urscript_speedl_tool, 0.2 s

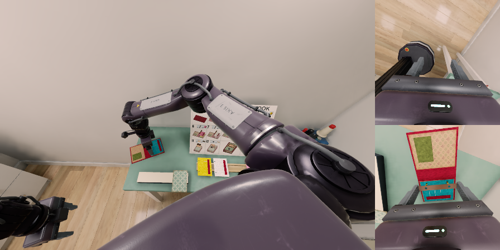R -218 646 358, -1 100 0, -37 0 93, 97. L -419 566 9, 0 100 0, -34 0 94, 70. Base. Head -29 52. Camera 1485, 0 79 62, 100 0 0

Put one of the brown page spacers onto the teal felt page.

speedl(in_tool([0.001, -0.001, 0.006, 0.00, 0.00, 0.00]), a=5) # right
rq_move(45) # right
speedl(in_tool([0.000, 0.000, 0.000, 0.00, 0.00, 0.00]), a=5) # left
rq_move(93) # left
set_base([0.000, 0.000, 0.00])
set_head([0.00, 0.00])
